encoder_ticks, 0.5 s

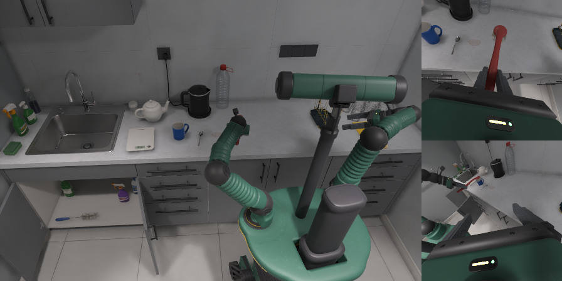R joints 26 -8 -41 106 50 106 78, 311 -324 1223, 57 66 -48, 70 -70 -14, 110. L joints 100 43 122 123 132 -46 21, 482 176 1099, 61 -22 -76, -34 -94 0, 24. Torso joints 558. Base. Camera -646 575 2093, 73 -16 -66, -22 -98 0
2342,1957,1582,3254,2622,3256,2931,110,3182,2534,3441,3444,3547,1522,2283,24,558,0,0,2048

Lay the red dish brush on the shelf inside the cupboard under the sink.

2342,1961,1581,3252,2623,3258,2930,110,3181,2533,3441,3444,3546,1523,2285,19,558,-27,160,2047
